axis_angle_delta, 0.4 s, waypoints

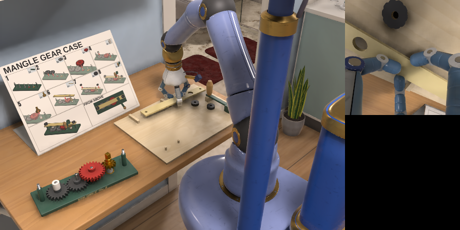R 554 -179 20, 1 -9 -100, 3 100 -9, 23, tips 0 -11 127, 23 8 131, -21 7 132. Base. Camera -393 658 843, 62 -53 -58, -66 -75 -1

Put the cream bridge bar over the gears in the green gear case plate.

position: -0.2 0.4 3.4; rotation: 1.00 -0.02 0.00 11.6; gripper: 0.8; thumb: 0.0 0.0 0.1; index: -1.5 -0.3 -0.8; middle: 1.5 -0.3 -0.9
base: 0.0 0.0 0.0
